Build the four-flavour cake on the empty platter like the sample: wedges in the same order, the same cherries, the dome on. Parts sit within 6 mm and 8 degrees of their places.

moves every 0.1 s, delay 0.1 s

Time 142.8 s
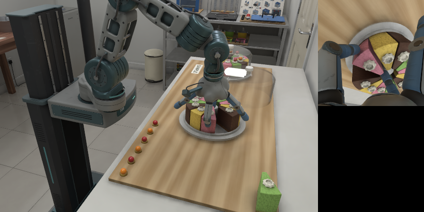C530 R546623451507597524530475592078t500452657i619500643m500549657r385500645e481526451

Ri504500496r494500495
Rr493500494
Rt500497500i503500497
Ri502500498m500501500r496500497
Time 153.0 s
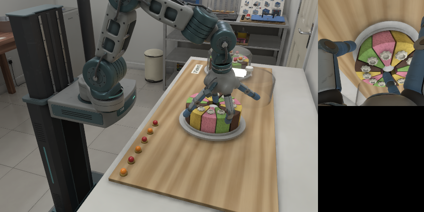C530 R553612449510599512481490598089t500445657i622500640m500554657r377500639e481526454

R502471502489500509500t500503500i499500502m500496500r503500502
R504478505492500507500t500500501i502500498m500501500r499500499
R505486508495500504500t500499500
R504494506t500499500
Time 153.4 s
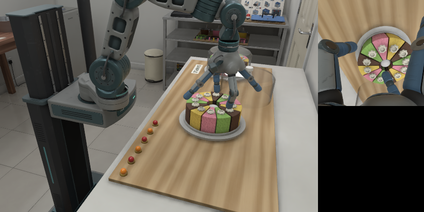C530 R554604449501600501482499598086t500447658i622500640m500552657r378500640e484525459

hold
hold
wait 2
Rt500498501i499500501m500502501r501500501
Rt500490503i493500506m500508502r508500507
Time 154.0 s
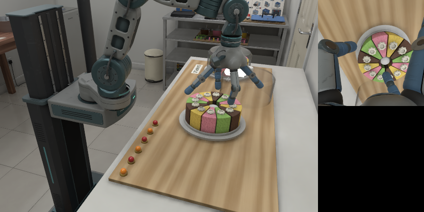C530 R555603450500600500482500598089t500446657i624500639m500554658r376500638e484525460

Rt500474503i482500513m500523503r519500514
Rt500466500i475500516m500535500r521500514
Ri478500513m500528499r523500513
Ri485500508r516500508
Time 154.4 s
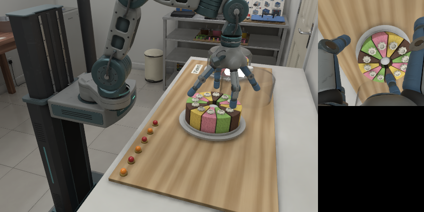C530 R555603450500600500482500598143t500417660i605500652m500579660r394500651e484525460

Rt500493498i491500504m500508498
Rm500506499
Ri498500501m500505499
R496498498t500511499i487500500m500490499r513500500
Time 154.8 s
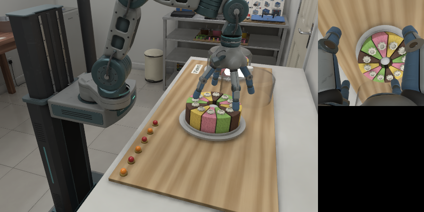C530 R555603450500600500482500598160t500407658i594500657m500592658r406500657e484525460

R490495495t500512500m500489500
R485494493500501500500t500511500i489500500m500490500r511500500
R482496491500503500500t500511499i490500499m500490499r511500499
R481498490500505501500t500511500i489500500m500490500r511500500
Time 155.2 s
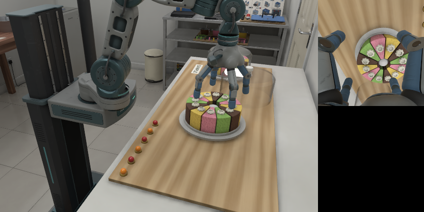C530 R551601448501600500483500598144t500419658i581500658m500582658r419500658e479524459

R481498490500506501500t500511500i489500500m500490500r511500500
R481499491500506500500t500512500i488500500m500489500r512500500
R481499491500507500500t500512500i488500500m500490500r512500500
R480499490500507500500t500511500i489500500m500490500r512500500
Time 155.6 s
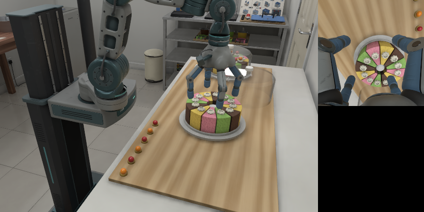C530 R542600444500600500493500600113t500436658i566500658m500568658r434500658e472523458

R481500490500508500500t500512500i488500500m500490500r512500500
R481500491500508500500t500512500i488500500m500489500r512500500e483499495
R481499491500509501500t500512500i488500500m500489500r512500500
R480499490500509501500t500512500i488500500m500489500r512500500
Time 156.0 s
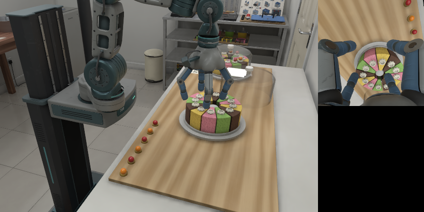C530 R534600440500600500504500600086t500450658i553500658m500556658r448500658e465522457

R481500490500509500500t500512500i488500500m500488500r512500500
R481500490500510500500t500513500i487500500m500487500r512500500
R481500490500510500500t500513500i487500500m500487500r513500500
R481500491500510500500t500512500i487500500m500486500r513500500
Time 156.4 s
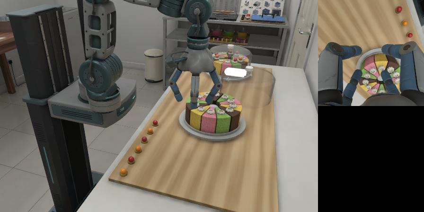C530 R526600435500600500518500598057t500466658i539500658m500542658r462500658e458522457

R481500491500510500500t500506500i488500500m500486500r512500500
R480499490501510501500t500504500i494500500m500492500r506500500
R480500490501511501500i495500500m500493500r504500500
R481500490500511500500t500504499i496500498m500495498r504500498
